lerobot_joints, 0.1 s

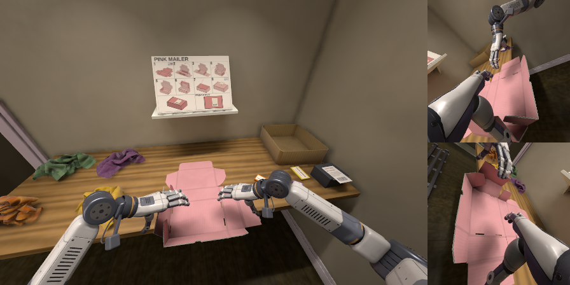R joints 22 50 -32 119 65 -65 -15, 463 -174 904, 4 4 -100, 54 84 6, 96, tips 15 -36 106, 21 130 106, 4 130 108, -12 131 104, -30 124 85. L joints 17 33 -19 121 70 -76 -29, 444 100 945, 7 -23 -97, -33 91 -25, 96, tips 15 36 106, 21 -130 107, 4 -130 108, -12 -131 105, -31 -125 83. Torso joints 729. Base. Camera 138 -15 1460, 82 -14 -55, -17 -98 0
{"right_j1.pos": 22.1, "right_j2.pos": 50.4, "right_j3.pos": -31.6, "right_j4.pos": 118.9, "right_j5.pos": 65.3, "right_j6.pos": -64.6, "right_j7.pos": -15.0, "right_grip.pos": 100, "right_thumb_x.pos": 15.3, "right_thumb_y.pos": -35.8, "right_thumb_z.pos": 106.3, "right_index_x.pos": 21.0, "right_index_y.pos": 130.3, "right_index_z.pos": 106.4, "right_middle_x.pos": 3.9, "right_middle_y.pos": 130.3, "right_middle_z.pos": 108.2, "right_ring_x.pos": -12.2, "right_ring_y.pos": 131.1, "right_ring_z.pos": 104.1, "right_little_x.pos": -30.5, "right_little_y.pos": 123.9, "right_little_z.pos": 84.8, "left_j1.pos": 17.5, "left_j2.pos": 32.9, "left_j3.pos": -19.3, "left_j4.pos": 120.8, "left_j5.pos": 69.7, "left_j6.pos": -76.2, "left_j7.pos": -29.2, "left_grip.pos": 100, "left_thumb_x.pos": 15.2, "left_thumb_y.pos": 36.4, "left_thumb_z.pos": 106.4, "left_index_x.pos": 20.8, "left_index_y.pos": -129.6, "left_index_z.pos": 107.1, "left_middle_x.pos": 4.0, "left_middle_y.pos": -130.2, "left_middle_z.pos": 108.2, "left_ring_x.pos": -12.1, "left_ring_y.pos": -130.5, "left_ring_z.pos": 104.7, "left_little_x.pos": -30.8, "left_little_y.pos": -125.5, "left_little_z.pos": 82.8, "t1.pos": 728.8, "forward.pos": 0.0, "left.pos": 0.0, "turn_left.pos": 0.0}

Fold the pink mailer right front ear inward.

{"right_j1.pos": 7.8, "right_j2.pos": 60.3, "right_j3.pos": -23.8, "right_j4.pos": 121.1, "right_j5.pos": 78.5, "right_j6.pos": -52.0, "right_j7.pos": -31.6, "right_grip.pos": 100, "right_thumb_x.pos": 14.9, "right_thumb_y.pos": -35.5, "right_thumb_z.pos": 106.6, "right_index_x.pos": 21.0, "right_index_y.pos": 129.4, "right_index_z.pos": 107.4, "right_middle_x.pos": 3.9, "right_middle_y.pos": 130.3, "right_middle_z.pos": 108.5, "right_ring_x.pos": -12.2, "right_ring_y.pos": 131.1, "right_ring_z.pos": 104.1, "right_little_x.pos": -30.7, "right_little_y.pos": 124.8, "right_little_z.pos": 83.9, "left_j1.pos": 23.0, "left_j2.pos": 26.7, "left_j3.pos": -27.4, "left_j4.pos": 118.8, "left_j5.pos": 58.4, "left_j6.pos": -79.1, "left_j7.pos": -20.4, "left_grip.pos": 100, "left_thumb_x.pos": 15.1, "left_thumb_y.pos": 36.6, "left_thumb_z.pos": 106.3, "left_index_x.pos": 20.8, "left_index_y.pos": -129.6, "left_index_z.pos": 107.2, "left_middle_x.pos": 3.2, "left_middle_y.pos": -129.4, "left_middle_z.pos": 108.8, "left_ring_x.pos": -12.4, "left_ring_y.pos": -131.4, "left_ring_z.pos": 104.1, "left_little_x.pos": -30.5, "left_little_y.pos": -125.7, "left_little_z.pos": 82.9, "t1.pos": 729.5, "forward.pos": 0.0, "left.pos": 0.0, "turn_left.pos": 0.0}
